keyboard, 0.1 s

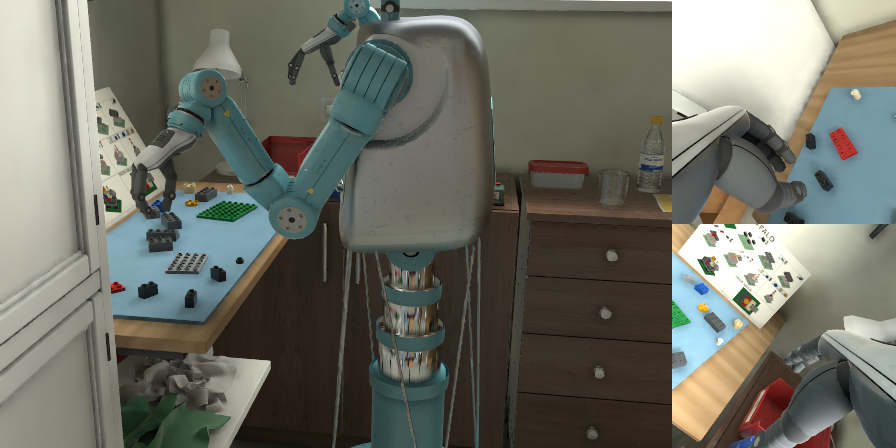R -54 272 2139, 0 100 0, -99 0 17, 96, tips 15 -12 123, 21 106 124, 4 106 125. L -312 395 1384, 0 100 0, 63 0 78, 23, tips 15 -28 124, 21 -65 125, 4 -66 125. Base. Camera 557, 0 29 96, 100 0 0

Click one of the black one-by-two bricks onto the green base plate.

L> a3 f2 s3 q2
